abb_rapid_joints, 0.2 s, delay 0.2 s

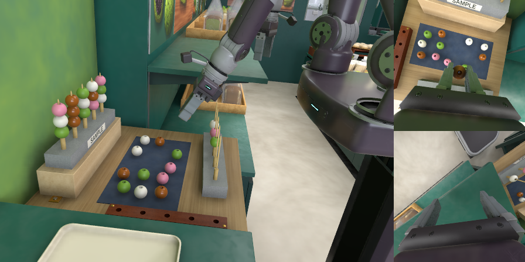R joints 54 -2 20 125 0 37 -28, 219 -404 259, 0 0 -100, 43 90 0, 94. L joints -39 22 41 91 -83 20 -59, 459 -36 142, 50 3 -86, 6 -100 0, 30. Torso joints 784. Base. Camera 393 740 450, 3 -91 -42, -99 -8 9
T_ROB_R: MoveAbsJ [53.8,-2.3,19.6,125.2,0.3,37.4,-28.4], vmax, fine, tool0;
T_ROB_R: g_MoveTo 94.0;
T_ROB_L: MoveAbsJ [-38.8,22.2,41.1,90.7,-83.2,20.0,-59.2], vmax, fine, tool0;
T_ROB_L: g_MoveTo 29.8;
Set_torso [783.7];
Set_base [0.0,0.0,0.0];

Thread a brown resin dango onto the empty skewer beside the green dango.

T_ROB_R: MoveAbsJ [53.8,-2.3,19.6,125.2,0.4,37.4,-28.4], vmax, fine, tool0;
T_ROB_L: MoveAbsJ [-43.0,3.7,47.5,107.2,-89.6,21.3,-48.4], vmax, fine, tool0;
T_ROB_L: g_MoveTo 0.0;
